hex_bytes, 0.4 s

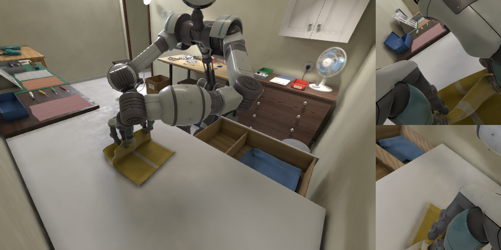R -172 475 672, -5 100 4, 80 6 -59, 0, tips 20 43 153, 34 60 154, 5 62 154. L -250 475 561, -5 100 2, 81 6 -59, 0, tips 22 -41 153, 33 -60 154, 6 -58 153. Base. Camera 736, 3 55 83, 100 -5 0

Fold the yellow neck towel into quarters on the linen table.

80266A89373A819806FFF80080080080080080080080080080565989A74F8137FCFFF800800800800800800800800800800800800
